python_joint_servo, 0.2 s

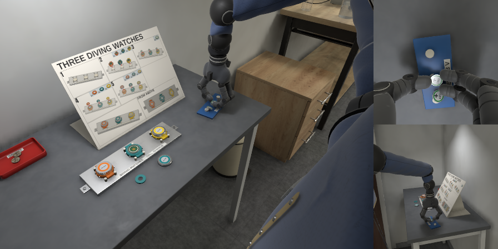R joints 129 61 -134 124 -73 9 -34, 606 -419 899, 1 0 -100, -100 -1 -1, 13, tips 0 -19 158, 15 16 160, -15 17 161. Torso joints 607. Base. Camera 109 281 1511, 51 -56 -65, -74 -68 0
arm.servo_j([2.251, 1.066, -2.345, 2.156, -1.266, 0.163, -0.589])
arm.gripper.move(0.013)
arm.move_thumb(0.000, -0.019, 0.158)
arm.move_index(0.015, 0.016, 0.160)
arm.move_middle(-0.015, 0.017, 0.161)
torso.move(0.607)
base.move(0.000, 0.000, 0.000)

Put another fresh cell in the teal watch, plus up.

arm.servo_j([2.255, 1.067, -2.343, 2.155, -1.269, 0.167, -0.590])
arm.gripper.move(0.000)
arm.move_thumb(0.000, -0.017, 0.157)
arm.move_index(0.015, 0.014, 0.159)
arm.move_middle(-0.015, 0.013, 0.159)
